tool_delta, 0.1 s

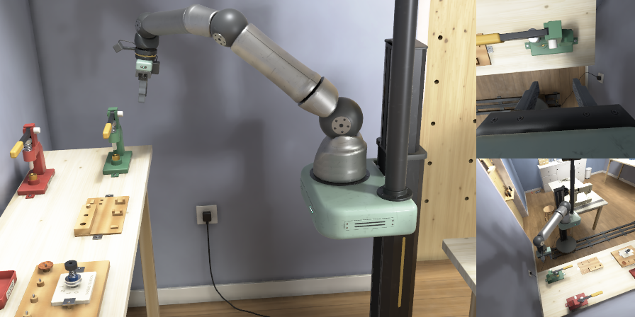R -323 567 1936, -17 99 -1, -6 0 100, 60. Base. Camera 794, -1 38 93, 100 4 0

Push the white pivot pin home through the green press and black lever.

done
